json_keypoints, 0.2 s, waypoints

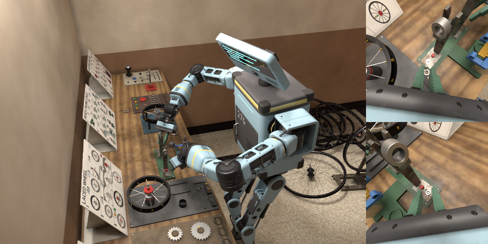R 483 -258 63, 43 52 -74, 77 -64 0, 24. L 469 -9 88, 36 -41 -84, -86 -49 -13, 15. Base. Camera 678 1087 1166, -19 -79 -58, -97 25 -1
{"right": {"points": [431.2, -320.2, 151.7, 465.9, -244.3, 62.8, 499.7, -272.1, 62.9]}, "left": {"points": [425.8, 39.6, 189.5, 453.7, -17.6, 86.3, 483.5, -0.7, 90.7]}, "base": [0.0, 0.0, 0.000]}

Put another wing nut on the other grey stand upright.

{"right": {"points": [431.3, -320.2, 151.8, 465.9, -244.2, 62.8, 499.7, -272.0, 63.0]}, "left": {"points": [420.9, 28.3, 170.7, 467.1, -32.0, 77.2, 482.2, -18.5, 78.2]}}
